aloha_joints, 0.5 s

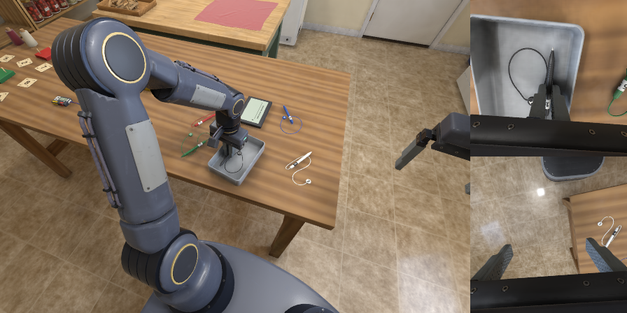R joints -11 8 7 89 -20 90 19, 403 -208 262, 0 0 -100, 0 100 0, 110. L joints 4 25 0 109 -27 48 10, 430 253 23, 0 0 -100, 9 100 0, 7. Torso joints 420. Camera 37 33 624, 52 26 -81, 45 -89 0
[0.066, 0.441, 0.003, 1.898, -0.478, 0.836, 0.179, 0.07, -0.189, 0.139, 0.116, 1.551, -0.350, 1.563, 0.326, 1.00, 0.420]

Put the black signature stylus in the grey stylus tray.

[0.065, 0.442, 0.003, 1.898, -0.478, 0.838, 0.180, 0.16, -0.189, 0.140, 0.116, 1.551, -0.350, 1.563, 0.326, 1.00, 0.420]
